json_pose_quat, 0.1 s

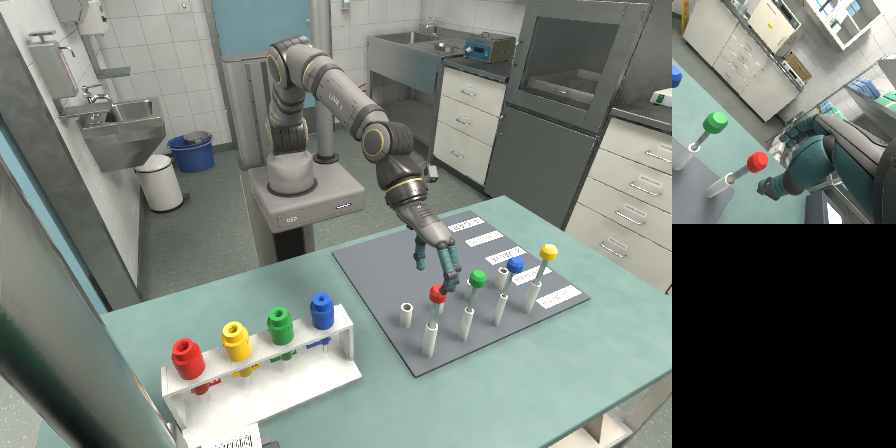R 663 51 205, 19 0 -98, 98 -1 19, 56, tips 12 5 104, 18 74 106, 3 74 105. Base. Camera 983 -240 595, -76 31 -58, 40 92 -3
{"arm": {"position": [0.663, 0.051, 0.205], "rotation": [0.067, 0.707, 0.701, 0.066], "gripper": 0.056, "thumb": [0.012, 0.005, 0.104], "index": [0.018, 0.074, 0.106], "middle": [0.003, 0.074, 0.105]}, "base": [0.000, 0.000, 0.000]}

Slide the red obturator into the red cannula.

{"arm": {"position": [0.662, 0.050, 0.205], "rotation": [0.066, 0.707, 0.701, 0.067], "gripper": 0.057, "thumb": [0.012, 0.005, 0.105], "middle": [0.004, 0.074, 0.106]}, "base": [0.005, 0.012, 0.000]}
